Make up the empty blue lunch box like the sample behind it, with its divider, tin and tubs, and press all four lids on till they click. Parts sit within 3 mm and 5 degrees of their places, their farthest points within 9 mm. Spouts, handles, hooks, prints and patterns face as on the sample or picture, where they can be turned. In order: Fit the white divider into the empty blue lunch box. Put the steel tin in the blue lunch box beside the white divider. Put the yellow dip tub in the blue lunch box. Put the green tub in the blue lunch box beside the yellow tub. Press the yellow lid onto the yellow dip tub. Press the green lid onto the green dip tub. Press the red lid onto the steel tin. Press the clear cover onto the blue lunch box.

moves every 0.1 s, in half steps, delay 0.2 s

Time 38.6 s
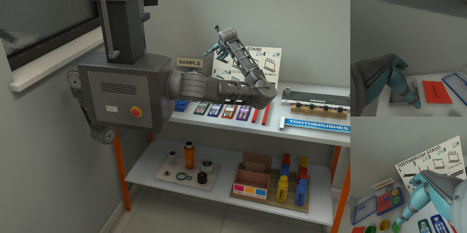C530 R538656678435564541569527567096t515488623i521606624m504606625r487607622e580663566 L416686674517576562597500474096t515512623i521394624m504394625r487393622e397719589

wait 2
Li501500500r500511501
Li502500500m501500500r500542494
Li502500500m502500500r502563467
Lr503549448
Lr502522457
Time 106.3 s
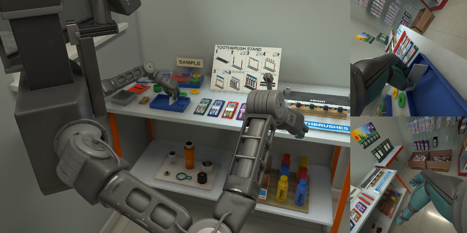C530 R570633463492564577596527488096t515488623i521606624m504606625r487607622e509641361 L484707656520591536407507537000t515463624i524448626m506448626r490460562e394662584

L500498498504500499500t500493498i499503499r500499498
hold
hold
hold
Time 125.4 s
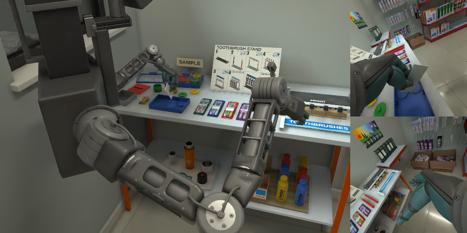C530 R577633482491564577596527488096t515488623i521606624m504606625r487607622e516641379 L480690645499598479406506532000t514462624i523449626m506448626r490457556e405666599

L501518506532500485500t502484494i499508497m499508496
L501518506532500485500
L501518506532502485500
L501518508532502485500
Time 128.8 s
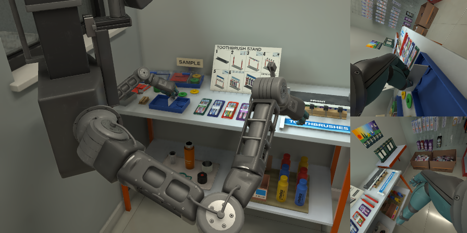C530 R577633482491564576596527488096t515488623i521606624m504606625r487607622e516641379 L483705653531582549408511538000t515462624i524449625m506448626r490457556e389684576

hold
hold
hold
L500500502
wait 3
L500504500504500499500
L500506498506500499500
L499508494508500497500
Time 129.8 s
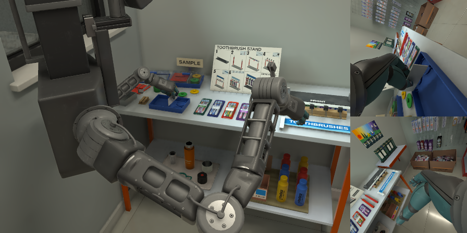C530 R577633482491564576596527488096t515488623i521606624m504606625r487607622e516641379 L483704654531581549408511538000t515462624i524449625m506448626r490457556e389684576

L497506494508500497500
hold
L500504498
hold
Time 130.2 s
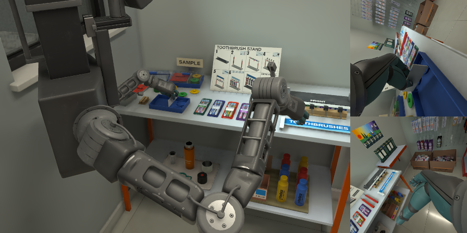C530 R577633482491564577596527488096t515488623i521606624m504606625r487607622e516641379 L482705653532578553409511539000t514462624i524449625m506448626r490457556e388685574

hold
L498506498502500500500t504483494i498508497m500509495
L498506498506500497500
hold
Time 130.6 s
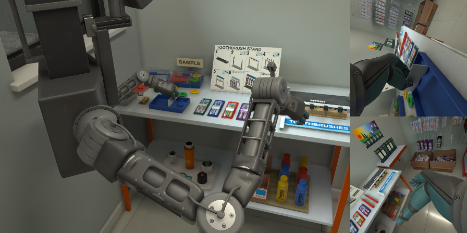C530 R577633482491564577596527488096t515488623i521606624m504606625r487607622e516641379 L483705653532578554409511539000t514462624i524450625m506448626r490457556e388685574

L500506498m499508496
hold
hold
L500512498t503480492i497510496m498509495
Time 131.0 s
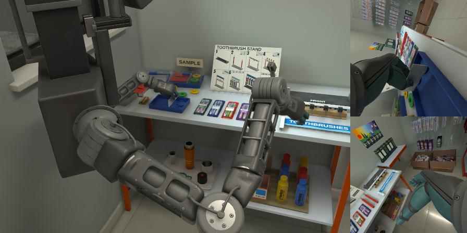C530 R577633482491564577596527488096t515488623i521606624m504606625r487607622e516641379 L482706653533576556409511539000t515462624i524449626m508448626r490457556e388686572

L500518498t504471487i496514494m497513493
L500522498t505469485i495515493m497514492
L497526496i494515493
L495530495i492515492m497515491
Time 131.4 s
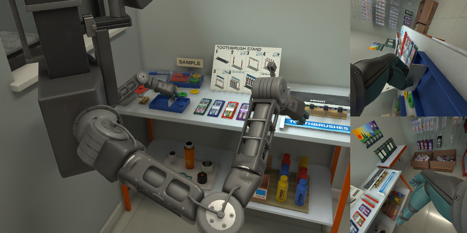C530 R577633482491564577596527488096t515488623i521606624m504606625r487607622e516641379 L483707653534576556409512539000t515461624i527451625m508448626r490457556e388686572

L495534495
L497530496
L497528496t508470485i497515493m498516490
L495522497
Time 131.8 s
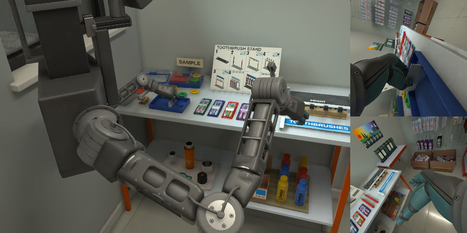C530 R577633482491564577596527488096t515488623i521606624m504606625r487607622e516641379 L483710653534576556409511539000t513461624i522450625m506448626r490457556e388686571

Li499514494m498516491
L500510498i502513495
L500502500
L502496500i499515494
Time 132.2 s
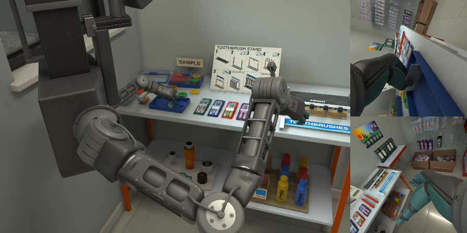C530 R577633482491564577596527488096t515488623i521606624m504606625r487607622e516641379 L482711653534576556409511540000t513460624i520449625m507448626r490457556e387687571

L502490500
L502490500i495516492
hold
L500496502
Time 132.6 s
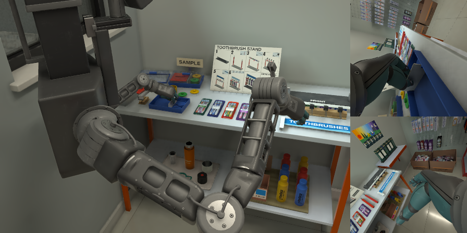C530 R577633482491564576596527488096t515488623i521606624m504606625r487607622e516641379 L482710653533576555409511539000t516461624i527451625m507448626r490457556e388686572

hold
hold
L500502500
L500506500
hold
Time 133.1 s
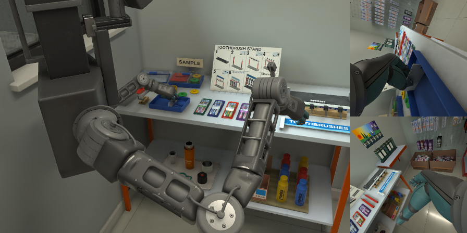C530 R577633482491564576596527488096t515488623i521606624m504606625r487607622e516641379 L483709653533576555409511539000t516461624i526450625m507448626r490457556e388686572

L500502498
hold
hold
Lt505477490i495512495m498512493
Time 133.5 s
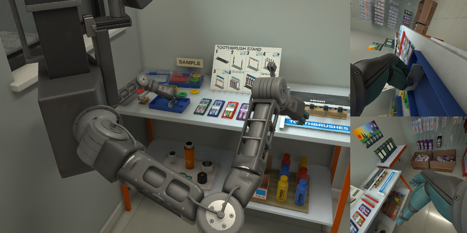C530 R577633482491564576596527488096t515488623i521606624m504606625r487607622e516641379 L482710653533576555409511539000t515461624i526450625m507448626r490457556e388686572

Lt502492498i498504499m499504498
Lt500501500i500499500m500499500
Lt500503500i501496500m501497500
Lt500504500i501495500m500495500
Lt500508499i500488500m500489499r500502504
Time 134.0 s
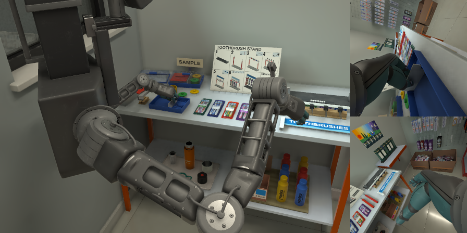C530 R577633482491564576596527488096t515488623i521606624m504606625r487607622e516641379 L483710653533576555409511539000t515463625i526449626m507447626r490457556e388686572

Lt500506500i500491500m499492499r500501505
Lt500502500i498495499m499496499r500501505
L500498500i498499500r500501505
L500486500r500501505
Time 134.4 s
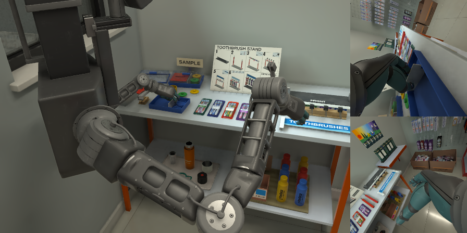C530 R577633482491564576596527488096t515488623i521606624m504606625r487607622e516641379 L483710653533576555409511539016t515469624i526439626m507438625r490458559e388686572

L500470500t500499500i499500500e503498504
L500450502
L500434502
L500426502
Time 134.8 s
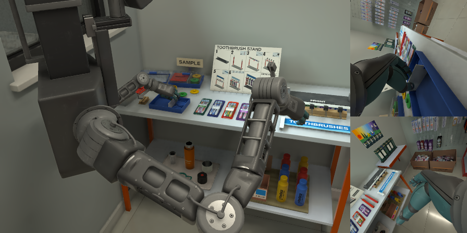C530 R577633482491564576596527488096t515488623i521606624m504606625r487607622e516641379 L483707653533576555409511539016t515469624i524438626m506437625r490459565e388686572

L500428500r500501501
L500442498
L500458500
L500478500
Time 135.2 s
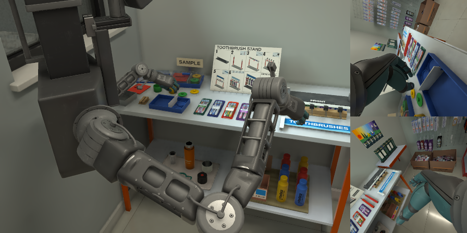C530 R577633482491564577596527488096t515488623i521606624m504606625r487607622e516641379 L483693653533576556409511539015t515468624i524438625m506437625r490459566e387683576

hold
hold
hold
hold
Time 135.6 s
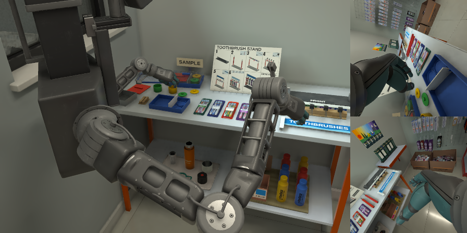C530 R577633482491564576596527488096t515488623i521606624m504606625r487607622e516641379 L483687653533576556409511539015t515468624i524438625m506437625r490460566e387682578

hold
Lt500508502i501489501m500496501r500500501
Lt499529502i501466499m501478502r500498515
Lt499550493i500446489m500453495r498475541
Lt499552485i498452485m498443485r497438545
Lt499538482i496467483m497461485r497414518
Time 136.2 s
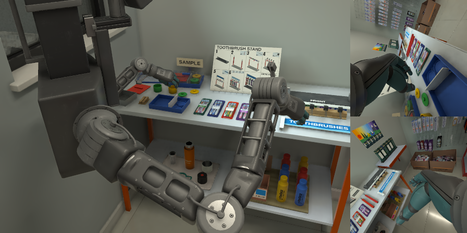C530 R577633482491564576596527488096t515488623i521606624m504606625r487607622e516641379 L483688653533576555409511539037t515479626i525424626m506430626r490460571e387682578

Lt500520486i497484490r500435496
Lt501508493m499491494
Lt501503497r501491495
Lm500496497 B501501500
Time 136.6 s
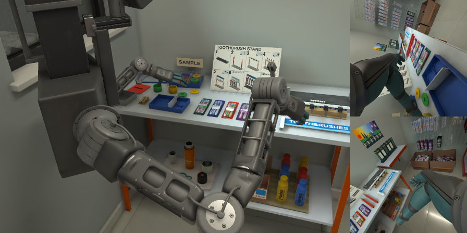C530 R577633482491564576596527488096t515488623i521606624m504606625r487607622e516641379 L483688653533576555409511539096t514533610i521372609m504375612r487378610e387682578

B506507500
B514518500
B525530500
B533539499
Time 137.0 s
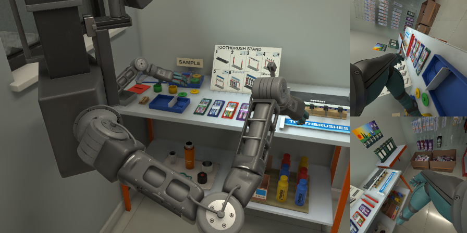C530 R577633482491564576596527488096t515488623i521606624m504606625r487607622e516641380 L483688653533576555409511539096t515536607i521370607m504369608r487369605e388682579

B537544499
B536544499
B533539500
B526530500
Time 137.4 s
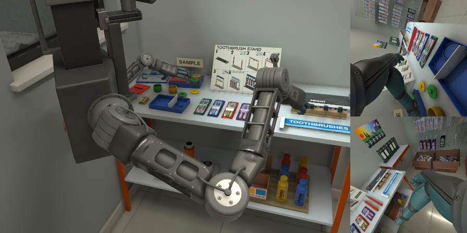C530 R585633503491564577596527488096t515488623i521606624m504606625r487607622e524641403 L491687675533576556409511540096t515536607i521370607m504369608r487369605e396682603

B515518500
hold
hold
hold
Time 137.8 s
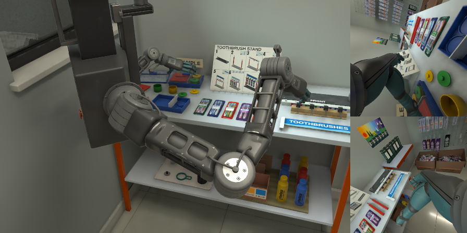C530 R590633517492564577596527488096t515488623i521606624m504606625r487607622e528641414 L496687689534576556409511540096t515536607i521370607m504369608r487369605e400682613

hold
hold
hold
hold
